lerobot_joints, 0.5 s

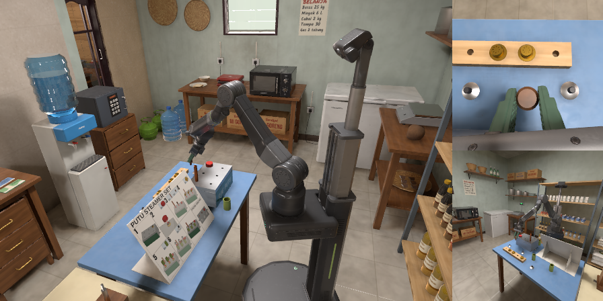R joints 45 54 71 27 30 132, 528 -483 162, 48 -16 -86, -31 -95 1, 24. Torso joints 515. Base. Camera 368 1012 998, -3 -88 -47, -100 6 -4
{"j1.pos": 45.3, "j2.pos": 54.3, "j3.pos": 70.7, "j4.pos": 27.2, "j5.pos": 29.9, "j6.pos": 131.9, "grip.pos": 22, "t1.pos": 515.2, "forward.pos": 0.0, "left.pos": 0.0, "turn_left.pos": 0.0}

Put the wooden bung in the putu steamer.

{"j1.pos": 44.7, "j2.pos": 43.0, "j3.pos": 89.7, "j4.pos": 35.4, "j5.pos": 24.6, "j6.pos": 120.8, "grip.pos": 0, "t1.pos": 515.1, "forward.pos": 0.0, "left.pos": 0.0, "turn_left.pos": 0.0}
